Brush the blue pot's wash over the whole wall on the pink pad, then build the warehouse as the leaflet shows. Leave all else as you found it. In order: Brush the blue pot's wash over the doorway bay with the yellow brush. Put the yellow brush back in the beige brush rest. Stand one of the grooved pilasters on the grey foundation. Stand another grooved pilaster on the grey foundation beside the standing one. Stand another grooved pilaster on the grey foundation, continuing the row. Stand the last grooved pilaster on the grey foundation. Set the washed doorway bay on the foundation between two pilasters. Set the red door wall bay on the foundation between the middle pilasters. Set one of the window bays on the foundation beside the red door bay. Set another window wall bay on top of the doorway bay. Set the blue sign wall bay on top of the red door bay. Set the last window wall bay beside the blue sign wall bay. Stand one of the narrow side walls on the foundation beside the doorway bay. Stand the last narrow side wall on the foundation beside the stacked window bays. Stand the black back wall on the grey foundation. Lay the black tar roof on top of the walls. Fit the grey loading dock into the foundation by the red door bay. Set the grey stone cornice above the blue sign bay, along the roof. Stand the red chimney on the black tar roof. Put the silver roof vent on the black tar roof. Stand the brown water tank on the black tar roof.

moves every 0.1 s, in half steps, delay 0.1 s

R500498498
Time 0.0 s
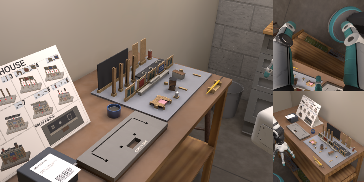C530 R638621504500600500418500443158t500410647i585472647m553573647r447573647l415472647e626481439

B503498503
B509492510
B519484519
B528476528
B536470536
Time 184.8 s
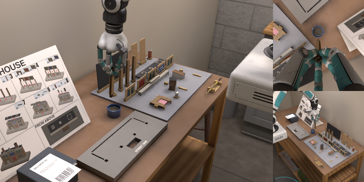C530 R478626506496600502416496554007t500487647i513497646m506508646r493509646l489497645e551493480

R504494394498502499500
R504498394
R504500394496502499500
R504500394
R504502394t500521487i476503484r514482485l521500486
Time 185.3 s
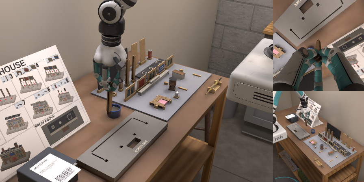C530 R478626476497600501417497555007t500486648i513497646m506508646r493508646l489497645e551490467

R504504394498502499500
R504508394
R504514396497502500500m489483487
R504522399
R504528406
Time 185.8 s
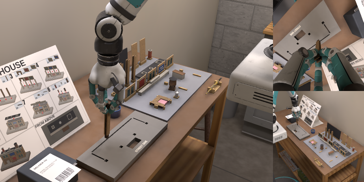C530 R479630447498600500418498557007t500486648i513496646m506508646r494508646l489497645e549492454

R503526425t500522486i475503483r514483486
R502520450
R502510477
hold
R504498501
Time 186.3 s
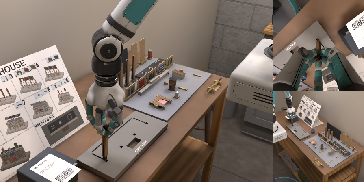C530 R478635435498600500418498557007t500486648i513496646m506508646r494508646l489497645e546495448

hold
Rm489484488l521499487
hold
hold
R506496499
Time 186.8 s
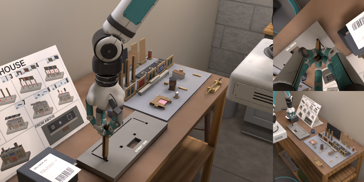C530 R479635435498600500418498557007t500486648i513496646m506508646r494508646l489497645e546495448

R508496499i474502483r513484487
R508498499
hold
R504500501
R504502501
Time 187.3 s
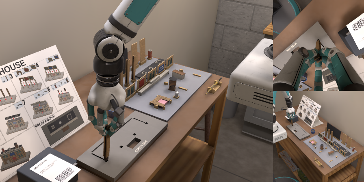C530 R479635434498600500418498557007t500486648i513496646m506508646r494508646l489497645e547495447

Rt500523485i474502482l522498486
R503502500
R503504500
R502506501m490485489
R498506503498500496500
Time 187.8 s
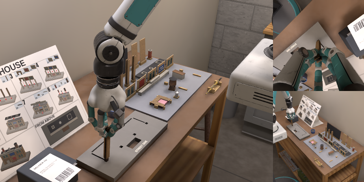C530 R480636434498600500418498557007t500486648i513496646m506508646r494508646l489497645e546495447

R496506505498500493500
R498506503
R502508501r513485488
R503506500
hold
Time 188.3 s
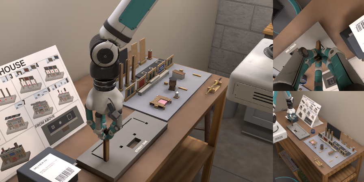C530 R479639435501600499418501557007t500486647i513496646m506508646r494509647l489497645e543498448

hold
R502498501t500520487i477502485m491487491r510487490l519499489
R502500501t500509496i490500495m496495497r504494497l508499496
Rt500499500i500499500m500500499r499500500l500499500
Ri501500500m501500500
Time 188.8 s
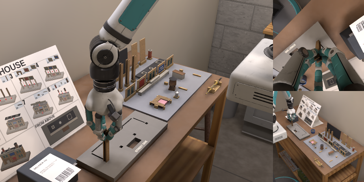C530 R478639435501600499418501557009t500485648i514496647m506509647r493509647l488497646e543498448

Rm500500499r500501499l500500499
R504498501t500500499i500500499m500501499r500501499l500500499
R504492501t500499499i501499499m501502499r499502499l498499499
R503482502t500495499i505498499m504506500r496505500l494498500
R502464507t500491498i509496499m506508500r495508500l489496500
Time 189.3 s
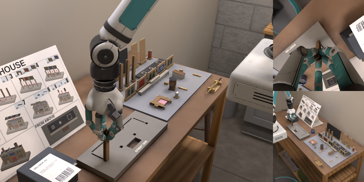C530 R479638435501600499418501557014t500482647i516495646m508511646r492512646l486496645e544497448

R503446512t500494499i507497500m505507501l491497501
R505426524t500498500i503499501r497504500l496498501
R505410534
R504404545
R504408555502500501500
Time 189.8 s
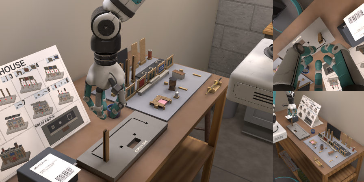C530 R479617442500600499418501557028t500477647i522493647m513518646r487518646l478493646e555487453

R506424574
R506440586502498501500
R506460596
R506478604502498501500
R508492608503498502500
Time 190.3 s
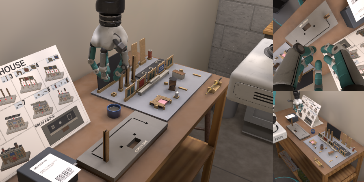C530 R480603466499600499417500556028t500477647i522493647m513518647r487518646l478493646e563481462

R508500608
R508508608
R506516606503498502500
R508520605
R509522603
